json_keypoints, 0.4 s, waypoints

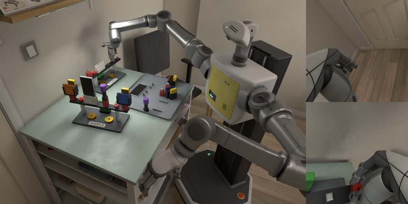R 505 -765 137, 1 0 -100, -3 -100 0, 16, tips 16 36 133, 27 62 134, 5 73 137, -11 46 60. L 604 338 233, 0 0 -100, -100 0 0, 104, tips 9 10 133, 25 -112 135, 6 -113 135, -11 -113 131. Base. Camera 784 713 872, -30 -74 -61, -93 38 0
{"right": {"points": [504.4, -764.7, 257.4, 505.7, -747.4, 137.3, 504.7, -783.1, 137.5], "thumb": [16.2, 35.5, 133.4], "index": [26.9, 62.2, 134.2], "middle": [5.5, 72.7, 136.6], "ring": [-11.1, 46.4, 59.9]}, "left": {"points": [604.9, 338.1, 352.6, 542.6, 338.3, 232.8, 666.3, 338.4, 232.4], "thumb": [8.8, 9.9, 133.1], "index": [24.9, -112.4, 134.9], "middle": [6.5, -112.6, 135.3], "ring": [-11.3, -113.2, 131.3]}, "base": [0.0, 0.0, 0.000]}

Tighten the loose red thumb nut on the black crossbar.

{"right": {"points": [499.8, -766.8, 257.4, 500.6, -748.2, 137.3, 499.3, -786.1, 137.4], "thumb": [15.7, 34.1, 132.6], "index": [26.6, 63.1, 133.2], "middle": [4.2, 74.3, 135.7]}, "left": {"points": [603.9, 338.1, 353.1, 541.8, 338.3, 233.2, 665.5, 338.4, 233.0]}}
